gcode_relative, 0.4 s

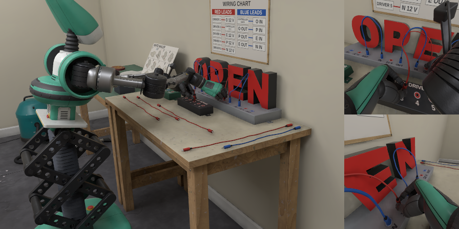R 777 -189 71, 67 22 -71, 32 -95 2, 0, tips 16 36 125, 16 57 126, 7 45 64, -10 43 57, -21 41 52. L 653 -87 64, 33 -62 -71, -88 -47 0, 1, tips 15 -35 124, 16 -57 126, 7 -45 64, -10 -43 57, -22 -41 52. Base. Camera -256 -1699 578, 41 86 -31, 89 -45 -6

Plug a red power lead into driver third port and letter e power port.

T1 G91 G1 X0.6 Y0.0 Z-1.8 A0.0 B0.0 C0.0 S0.0
T1 M100 (thumb) 0.1 2.6 -1.2
T1 M100 (index) 0.6 -3.2 -1.4
T1 M100 (middle) 0.0 0.0 -1.1
T1 M100 (ring) -0.9 -0.1 -0.8
T1 M100 (little) -0.4 0.2 -1.2
T2 G91 G1 X-0.8 Y-0.7 Z-1.9
T2 M100 (thumb) 0.7 -4.7 -1.3
T2 M100 (index) 1.0 4.2 -1.7
T2 M100 (middle) 0.0 0.0 -1.1
T2 M100 (ring) 0.0 -0.2 -1.1
